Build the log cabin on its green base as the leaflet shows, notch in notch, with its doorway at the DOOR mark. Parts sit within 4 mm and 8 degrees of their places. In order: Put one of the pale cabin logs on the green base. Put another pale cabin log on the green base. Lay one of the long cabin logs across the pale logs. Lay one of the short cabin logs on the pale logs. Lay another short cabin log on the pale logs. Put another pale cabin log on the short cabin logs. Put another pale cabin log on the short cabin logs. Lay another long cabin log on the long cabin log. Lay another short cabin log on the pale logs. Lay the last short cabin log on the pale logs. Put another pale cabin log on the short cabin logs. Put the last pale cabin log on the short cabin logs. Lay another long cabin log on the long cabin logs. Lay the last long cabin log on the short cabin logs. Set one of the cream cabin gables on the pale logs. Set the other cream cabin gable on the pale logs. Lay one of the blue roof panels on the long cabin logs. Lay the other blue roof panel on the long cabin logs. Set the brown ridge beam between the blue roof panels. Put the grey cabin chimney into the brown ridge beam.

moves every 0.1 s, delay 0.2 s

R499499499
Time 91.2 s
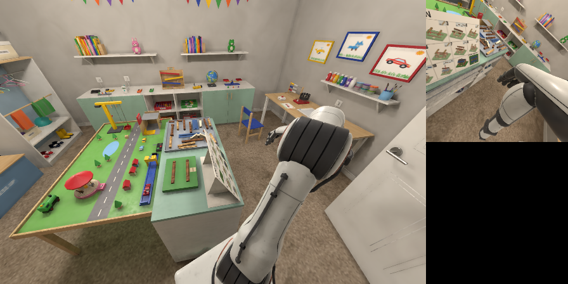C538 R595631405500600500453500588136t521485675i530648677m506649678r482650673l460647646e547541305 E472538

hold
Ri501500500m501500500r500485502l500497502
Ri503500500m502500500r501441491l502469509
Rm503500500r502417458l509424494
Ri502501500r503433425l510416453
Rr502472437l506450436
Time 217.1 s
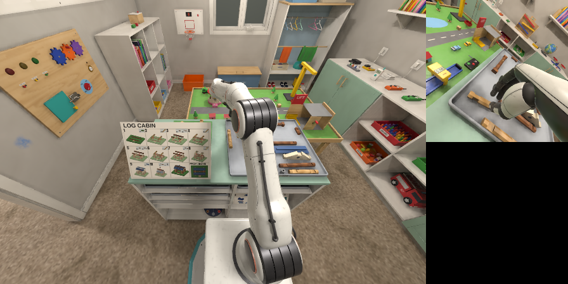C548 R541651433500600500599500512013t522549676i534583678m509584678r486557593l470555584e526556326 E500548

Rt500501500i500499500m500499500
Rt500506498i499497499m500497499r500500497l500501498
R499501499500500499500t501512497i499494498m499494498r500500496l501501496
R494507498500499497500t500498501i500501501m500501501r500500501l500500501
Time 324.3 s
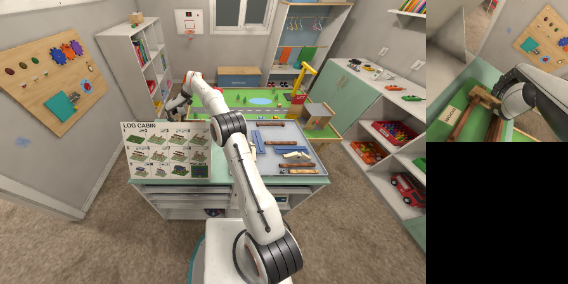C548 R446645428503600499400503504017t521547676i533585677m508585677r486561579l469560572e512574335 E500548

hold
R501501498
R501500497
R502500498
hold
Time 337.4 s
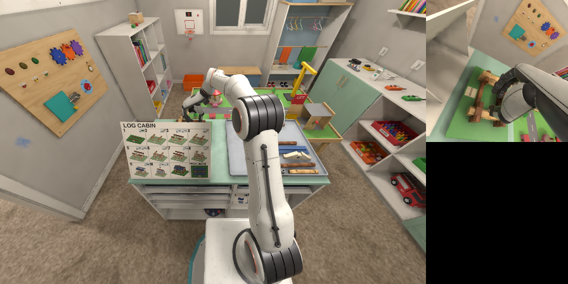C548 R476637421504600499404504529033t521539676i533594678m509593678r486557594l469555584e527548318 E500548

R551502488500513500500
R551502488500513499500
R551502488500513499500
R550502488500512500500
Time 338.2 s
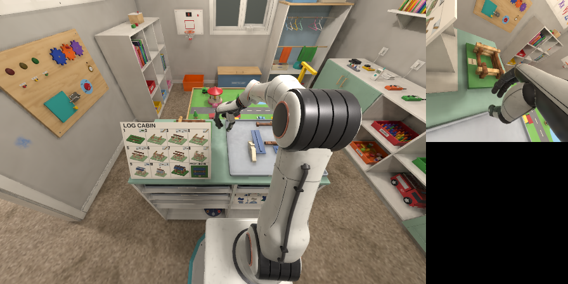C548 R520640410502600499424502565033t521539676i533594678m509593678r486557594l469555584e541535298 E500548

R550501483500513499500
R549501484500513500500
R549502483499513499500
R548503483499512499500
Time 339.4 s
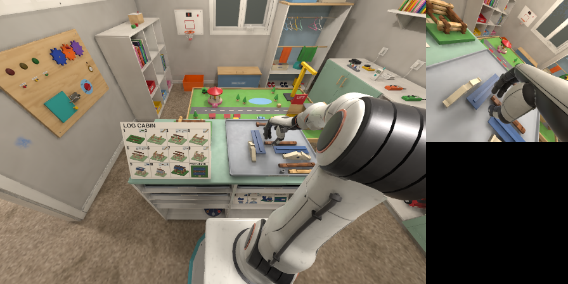C548 R585644387499600500474500597033t521539676i533594678m509593678r486557594l469555584e550530280 E500548

R549502482500513498500
R548503483500513498500
R542502485499511499500
R533501488499508499500
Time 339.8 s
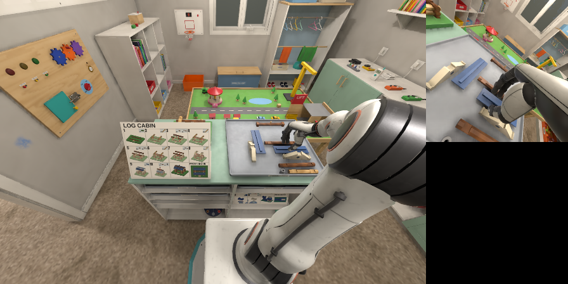C548 R607645379499600501494499600033t521539676i533594678m509593678r486557594l469555584e554531279 E500548

R520500492500505499500
R508500497
hold
hold
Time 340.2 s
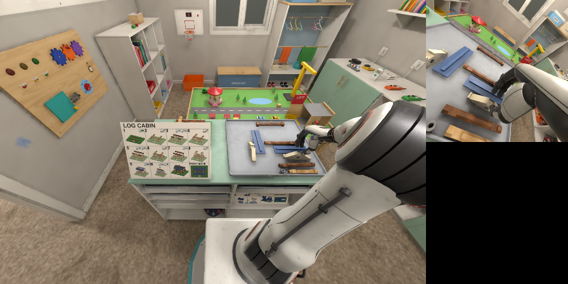C548 R622646373499600501508499600033t521539676i533594678m509593678r486557594l469555584e557532280 E500548

hold
R500499500500500499500
R500500500
R499508500
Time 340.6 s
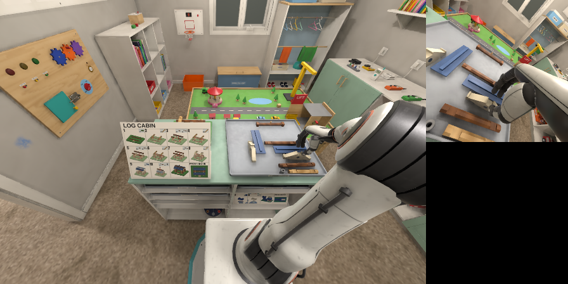C548 R622646374500600501508499600033t521539676i533594678m509593678r486557594l469555584e557532280 E500548

R499516500
R499519501
R499519501
R499518500
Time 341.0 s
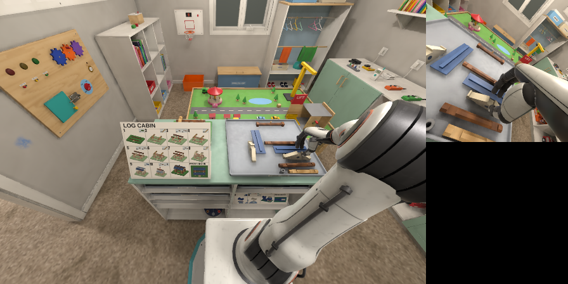C548 R622650374500600501508499600033t521539676i533594678m509593678r486557594l469555584e559532281 E500548

R500515499
R500508499
hold
hold
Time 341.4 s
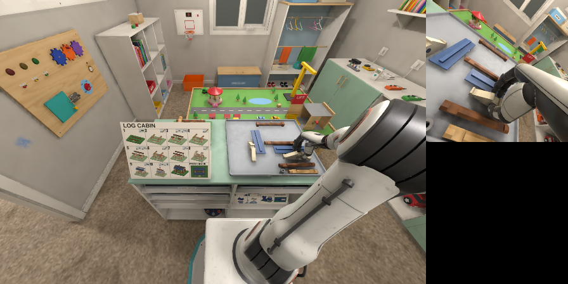C548 R622658374500600500508500600033t521539676i533594678m509593678r486557594l469555584e562534284 E500548

hold
hold
R499500500
R498500500
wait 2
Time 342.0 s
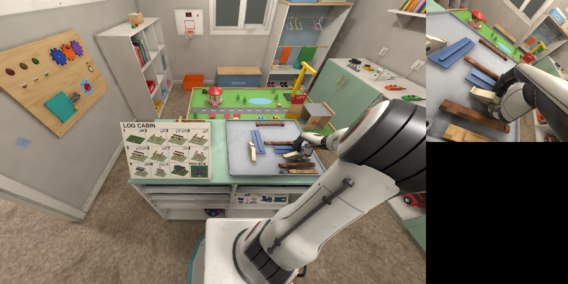C548 R622658374500600501508499600033t521539676i533594678m509593678r486557594l469555584e562534284 E500548

hold
Rt500504500i500497500m500495500
hold
Ri500497500m500495500
Rt500503500i500497500m500495500
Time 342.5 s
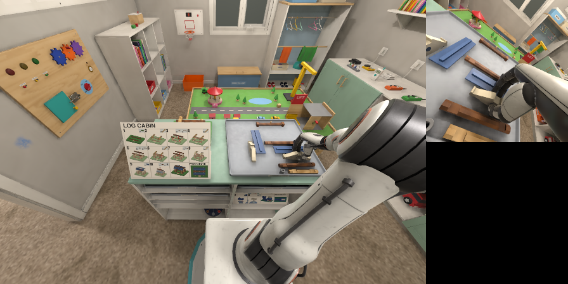C548 R622658374500600501508499600029t521541676i533592678m509590678r486557594l469555584e562534284 E500548

Ri500497500m500495500
Rt500503500i500496500m500495500
Rt500498500i500496500m500500499
Ri500496500m500501499
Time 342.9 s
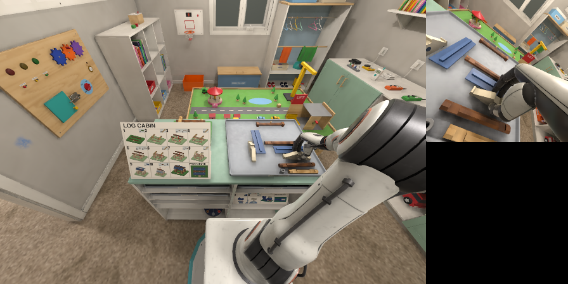C548 R622658374500600501508499600021t521544676i533588678m509585678r486557594l469555584e562534284 E500548

Ri500496500
Ri500496500
Rt501506499i500499499m500498499r500500499
Rt501513497i499497498m500495498r500500496l501501497
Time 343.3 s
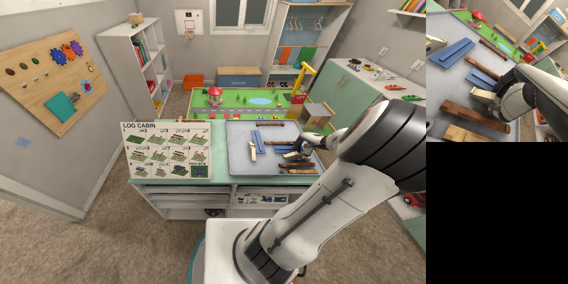C548 R622658374500600501508499600022t521542676i534583678m509586677r486557594l469555584e562534284 E500548

Rt502519495i499494497m499493497l501501496
Rt501515496r500500496
Ri499492497m499493497r500500496l501501496
Rr500500496
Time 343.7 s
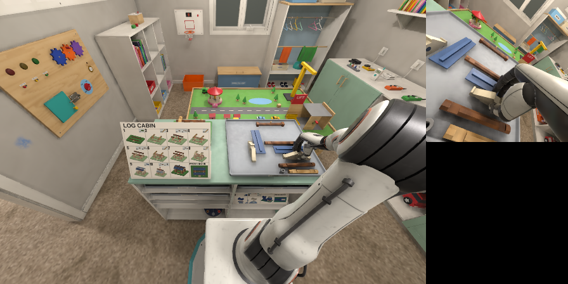C548 R622658374500600501508499600018t521546676i534584677m509585677r486557591l470556581e562534284 E500548

Ri498492498r500501496l501501497
Rt502515496m500493498r500501496l500501497
R499492499
R499481499r500501496l500501497
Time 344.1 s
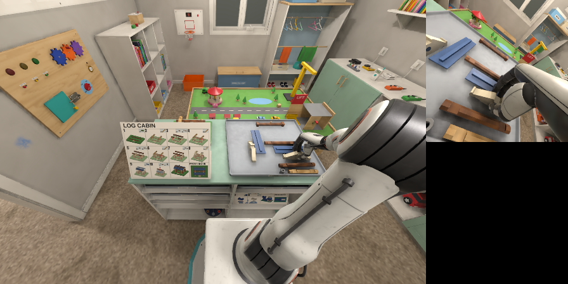C548 R622658374500600501508499600017t521545676i533583677m508584677r486558585l470557577e562534284 E500548

R498475508
R494477523
R490485537t501515496r499502498l500501499
R488493546
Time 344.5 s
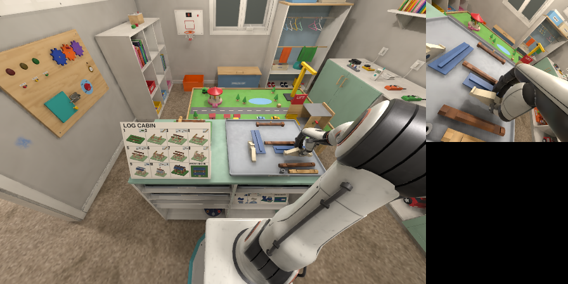C548 R622652376501600501508499600017t521545676i533583678m509584677r486558581l470559573e560533282 E500548

R486499550
R486500551
R486499551
R486499552
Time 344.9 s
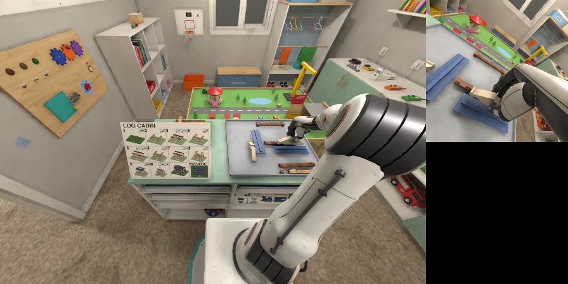C548 R616648397500600499508501600017t521545676i533583678m509584677r486560580l469560573e561536291 E500548

R486501550
R487503549
R490508538
R494515522
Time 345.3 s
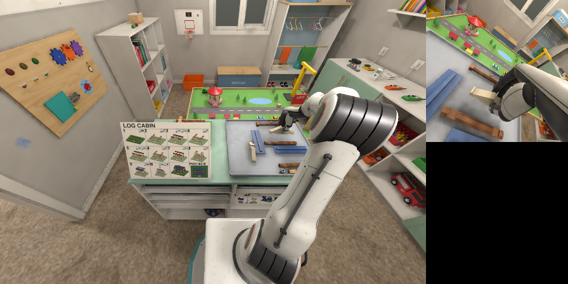C548 R611649420500600499508501600017t521545676i533583678m509584677r486560580l469560572e564542304 E500548

R497515509
R499508502
hold
hold
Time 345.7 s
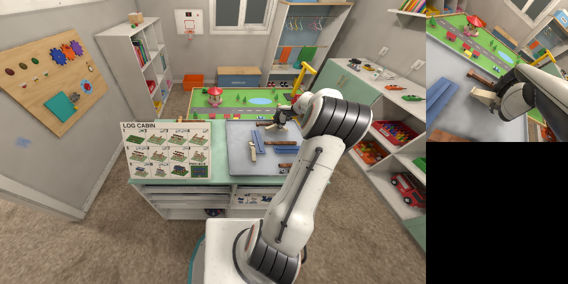C548 R608654429500600499508501600017t521545676i533583678m509584677r486560580l469560572e565549312 E500548

hold
R501502500501500500500
R501506501502500500500
R501508500
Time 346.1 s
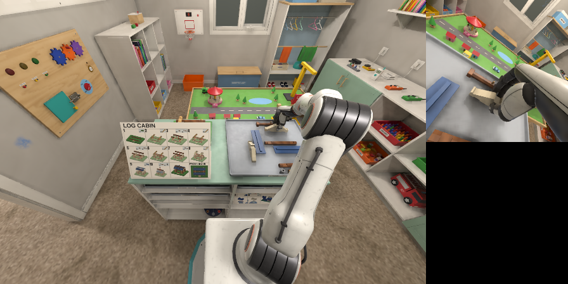C548 R609655429500600501508499600017t521545676i533583678m509584677r486560580l469560572e565549312 E500548

R500506499
hold
R499500499
hold
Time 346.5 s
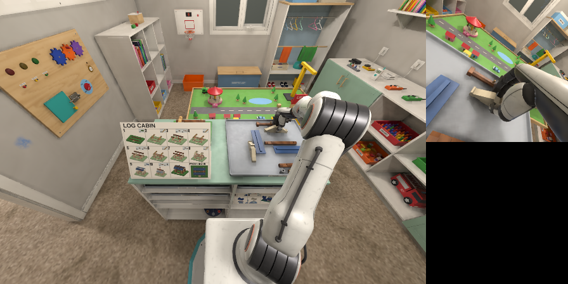C548 R609658430500600502508498600017t521545676i533583678m509584677r486560580l469560572e566549313 E500548

hold
Rt500511497i499495498m500494497r500501499
R500499499500500501500t500504499i500498499m500498499
Rt500499500i500501500m500501500r500499500
Rt500499500i500501500m500501500r500499500
Rt500498500i500502500m500502500
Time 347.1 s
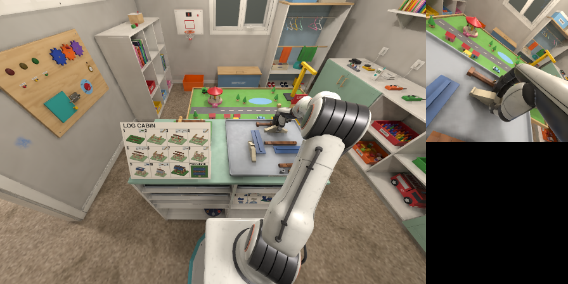C548 R609658430500600502508498600018t521545676i533584678m509584677r486561579l469560572e566550313 E500548

Rt500498500i500502500m500502500
Rt500495500i500506500m500507500r500500502l500499502
Rt500497500i500506500r500499502l500500504
Ri500505500r500498508l500498505
Rr500499506l501497508
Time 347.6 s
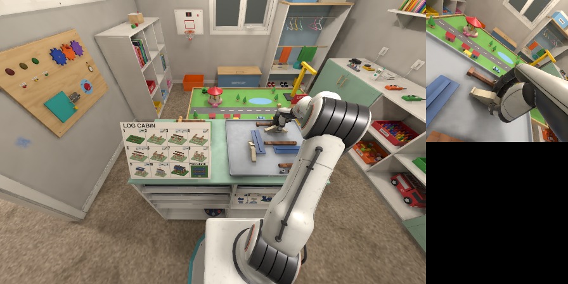C548 R609658430499600502508498600026t521541676i533588678m509588677r486559580l469559573e566550313 E500548

Rt501500500r500499504
Rr500500503l501498504
Rr500500503l501500502
Rr500500503l501500502
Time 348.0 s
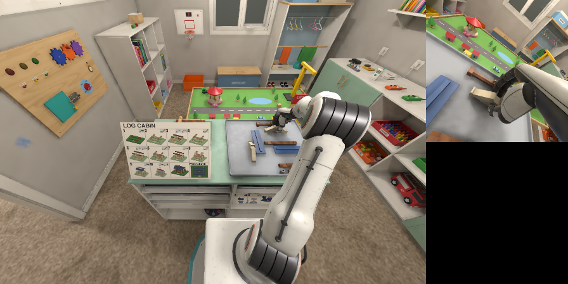C548 R609658430499600502508498600032t521539676i533593678m509593677r486558587l469556581e566550313 E500548

R499498499r500500503
R499493499r500500503
R499486499500500499500
R500483499
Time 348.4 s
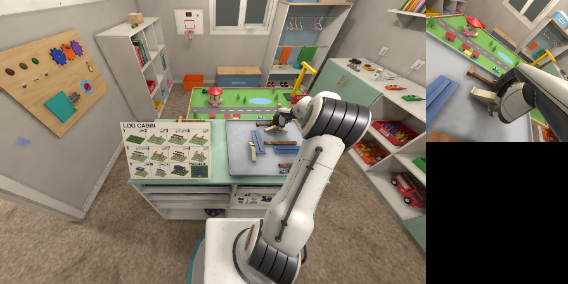C548 R609658430499600502508498600032t521539676i533593678m509593677r486557591l470556584e566550313 E500548

R500485498
R500491498
hold
hold
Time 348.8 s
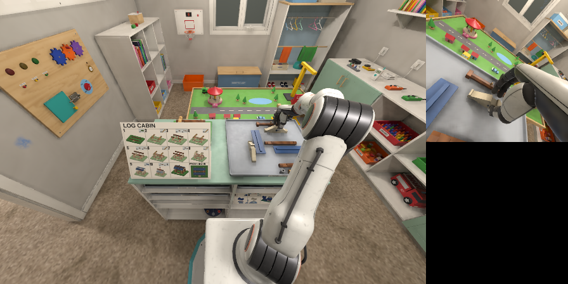C548 R609653430500600502508498600032t521539676i533593678m509593677r486557593l470556584e565548312 E500548

hold
R500488498t500504500i500496500m500495500
R501479493t500510500i500490500m500490500
R503481479t500511500i500489500m500490500
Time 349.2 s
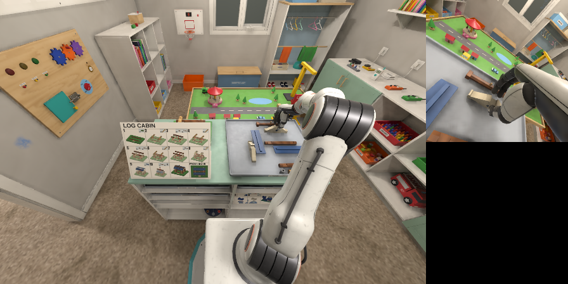C548 R609652429500600502508498600032t521540676i533593678m509592677r486557593l470556584e565548311 E500548

R504493463499498500500t500501500i501500500m500499500
R504500455t500506498i500498499m500497499r500500498l500500498
R505503451499498500500t500502500i500498500m500498500r500500501l500500501
R506505450499497500500t500502501l500500501
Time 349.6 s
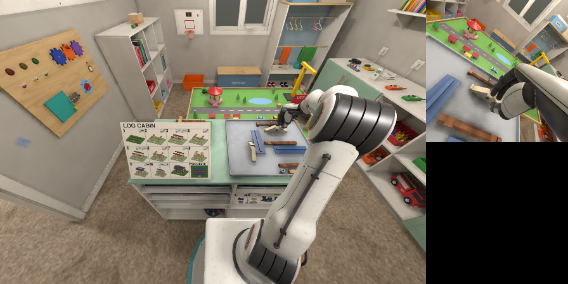C548 R610646421501600502507498600013t522549676i534583678m509583677r486557593l470556584e563542304 E500548

R506506450499497501500t500500502
R506507450498498501500t500504499i500498499m500497499r500500499l500500499
R506506451498498501500t500501499i500499500m500500501r499500500l501500500
R506506450498497501500t499500500
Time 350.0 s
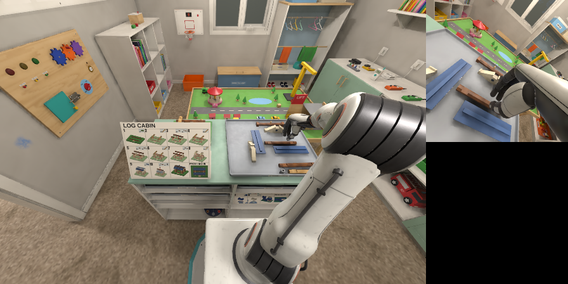C548 R613648397501600503503497600009t521551677i534582678m509581677r486557594l470556585e560536292 E500548

R506506450t500498501m500501501
R505506450498498500500
R505506453498498500500
R505505462498498500500
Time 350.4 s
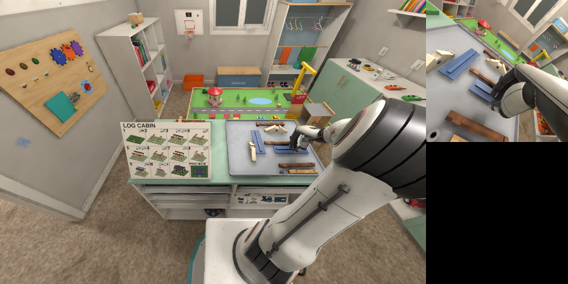C548 R615650375501600502500498600008t521552677i534581678m509581678r486557594l470556585e557532282 E500548

R503504472
R501502485498499501500
hold
hold
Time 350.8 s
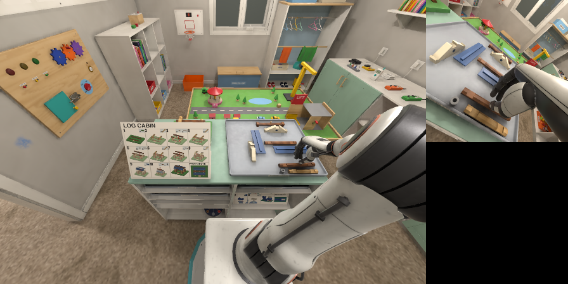C548 R617652361501600502498498600008t522551677i534581678m509581678r486557594l470556585e554530275 E500548

hold
R500509500
R500517501
R499518503
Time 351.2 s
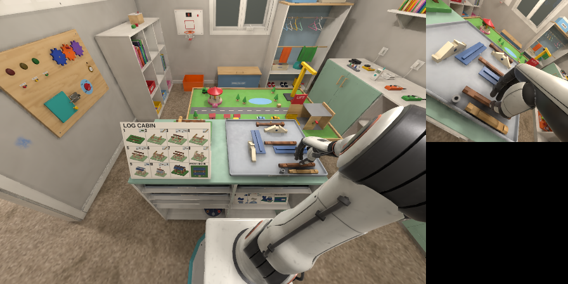C548 R617653360500600500498500600008t522551677i534581678m509581678r486557594l470556585e555530275 E500548

R499514505
R499507510
R500502514
R499501516
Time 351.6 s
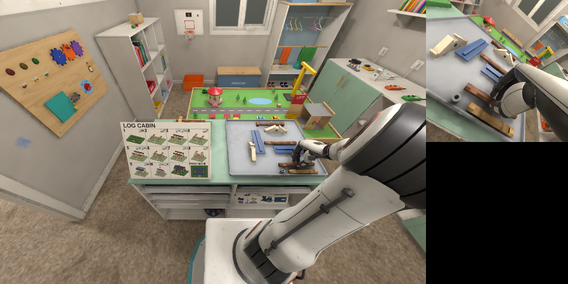C548 R617660362500600500498500600009t521551677i534581678m509581678r486557594l470556585e559532279 E500548

R499500516t500502499
R498501515
R499501516
R499500516t500503499m500500499
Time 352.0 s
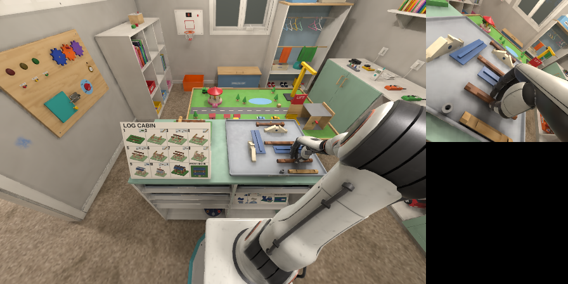C548 R617660369500600500498500600009t521550677i534581678m509581678r485557594l470556585e560533282 E500548

R499500514t500503500
R499500509i500501500
Rt500502500
Rt500505498i500498499m500498499r500500498l500500499
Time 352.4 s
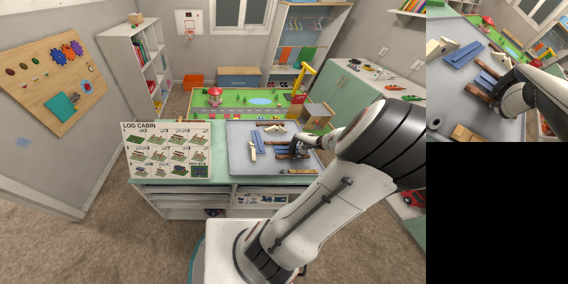C548 R617660375500600500497500600009t521551677i534581678m509581677r486557594l470556585e562534285 E500548

Rt501506498i499497499m500497499r500500496l500500496
R500499499t501505498r500500496
R500491496r500500496l501501496
R501484491i500499500r500501496l501501496
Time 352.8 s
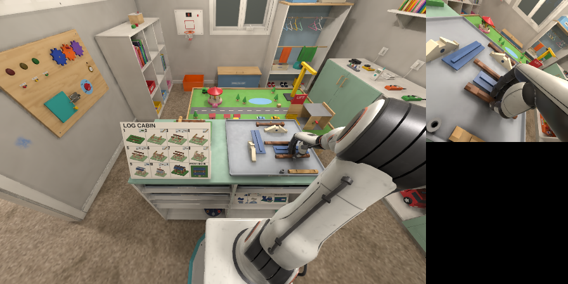C548 R617660376500600500498500600008t521552676i534581677m509581677r486557592l470556583e562534286 E500548

R504484477500501500500i500499500
R506490463500502500500t500502500i500499500r500501497l500501498
R507494456t500503500i500498500m500499500r500501497l500501498
R507496456499502500500t499495502i501503501m500503501r500500504l500499503
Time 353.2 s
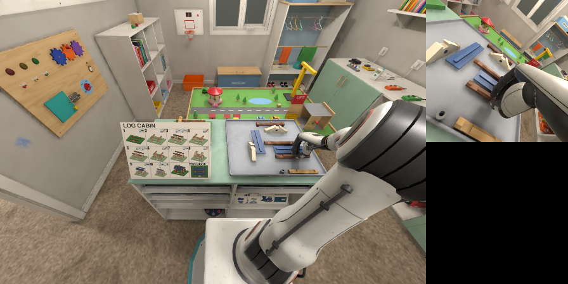C548 R618654368501600500499500600001t522556675i533579677m509579677r486558586l470557578e559532281 E500548

R506497464i501503501l500499504
R504498475499501501500
R502499487r500500503l500500502
Rr500500503l500500502
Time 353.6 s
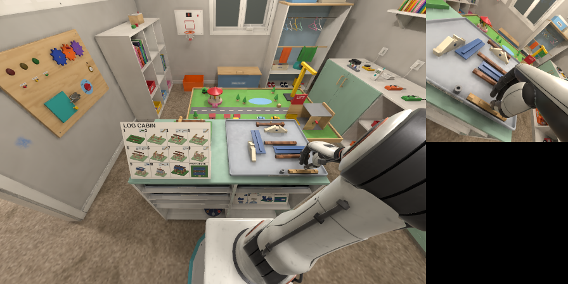C548 R620653353501600501501499600006t521553676i534580678m509581677r486557589l469557580e554530273 E500548

Rr500500503l501500502
R500500500500500500500r500500502l501500502
R500506500l501499501
R499513500l500499501
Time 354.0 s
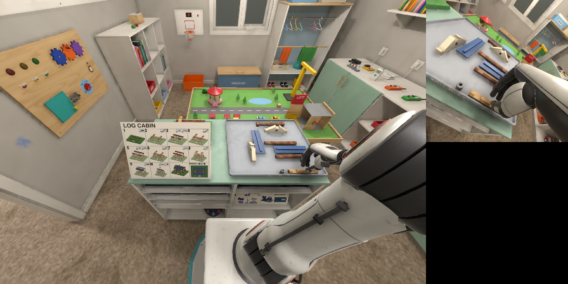C548 R621653350500600501501499600008t521552677i534581678m509581678r486557592l469557583e553530272 E500548

R499516502499500500500
R500515504
R500509509
R500504512
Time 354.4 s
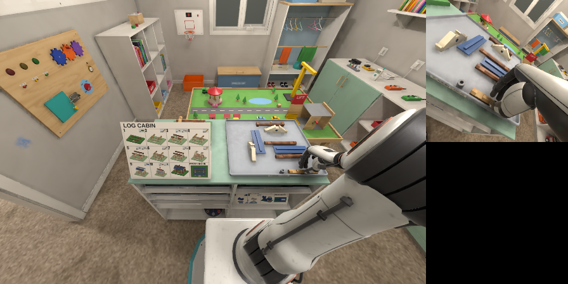C548 R621658350500600500502500600008t521552677i534581678m509581678r486557594l469556584e556530274 E500548

R499504515
R499501515t500502500
R499500509
R500500503
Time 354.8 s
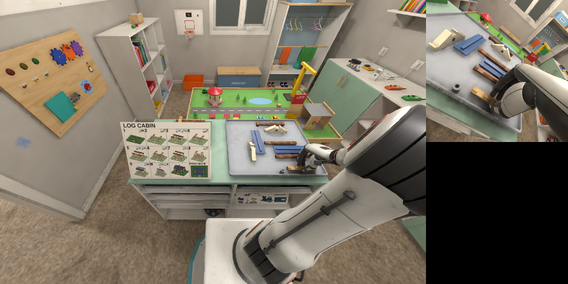C548 R621660355500600500502500600010t521550677i534581678m509582678r486557594l469556584e559531277 E500548

Rt501503499
hold
Rt501502499i500501500m500501501
Rt501495499i499508499m500507500
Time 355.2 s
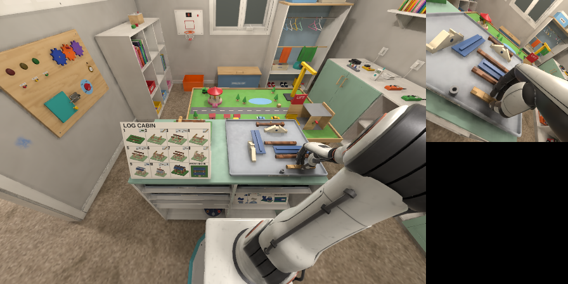C548 R621660358500600500502500600010t521551677i534581678m509582678r486557594l469556584e559532278 E500548

Rt501490499i500513500m500512500
Rt500489499i500510500
Rt499494500i500503500m500504500
Rt499499501i500499500m500499500
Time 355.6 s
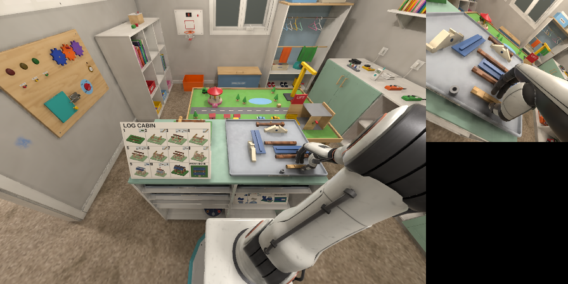C548 R621660358500600500502500600022t522546676i533589678m509589678r486557594l469556584e560532278 E500548

Rt500501501
hold
hold
hold
hold
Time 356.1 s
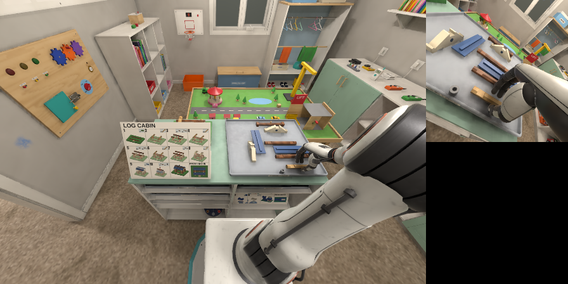C548 R621660358500600500502500600030t521541677i534592678m509592678r486557594l469556584e559532278 E500548

hold
hold
R499503500
R499508500500499500500
R500507500
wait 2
R499499499
